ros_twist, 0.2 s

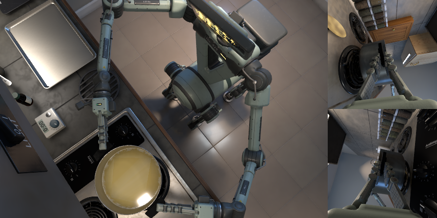R 724 67 1050, 53 85 -1, -1 -1 -100, 10. L 683 356 1050, 74 -67 -1, 1 -1 100, 10. Camera 597 249 1863, -14 -19 -97, -80 61 0

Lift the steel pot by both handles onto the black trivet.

right_twist: {linear: {x: -0.022, y: -0.081, z: 0.027}, angular: {x: 0.00, y: 0.00, z: 0.00}}
right_gripper: {position: 0.000}
left_twist: {linear: {x: -0.018, y: -0.082, z: 0.028}, angular: {x: 0.00, y: 0.00, z: 0.00}}
left_gripper: {position: 0.000}
